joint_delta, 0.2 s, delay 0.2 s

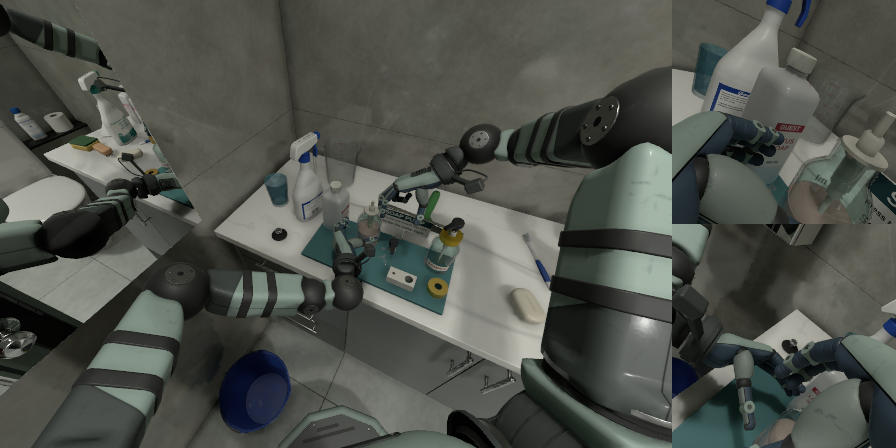R joints 141 18 -23 89 -67 -43 -31, 476 -234 205, -25 21 -94, 51 86 6, 60, tips 13 3 104, 20 75 105, 6 76 105, -8 34 55. L joints 80 0 64 93 -22 77 -7, 538 -168 103, 57 -78 -26, -80 -59 0, 81, tips 13 11 103, 17 -89 104, 3 -89 105, -11 -90 102. Torso joints 736. Base. Head -12 48. Camera 132 -19 607, 65 -14 -75, -21 -98 0

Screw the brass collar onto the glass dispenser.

R571384309798551676203501t500500500i500500500m500500500r500500500 L463432513421505576506500t500500500i500500500m500500500r500500500 B500500500
